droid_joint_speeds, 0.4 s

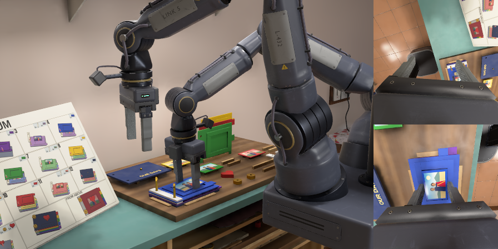R joints -41 75 15 66 -35 65 -21, 406 205 50, 0 -9 -100, -100 -1 0, 54. L joints -5 0 -35 107 -19 64 -133, 320 431 230, 0 0 -100, 94 -34 0, 96. Torso joints 580. Base. Camera -524 1078 519, 71 -67 -24, -69 -73 -2

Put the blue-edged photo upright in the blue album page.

[0.00, 0.01, 0.00, -0.01, 0.00, 0.01, 0.00, 0.41, 0.00, 0.00, 0.00, 0.00, 0.00, 0.00, 0.00, 0.13, 0.000, 0.000, 0.000, 0.000]
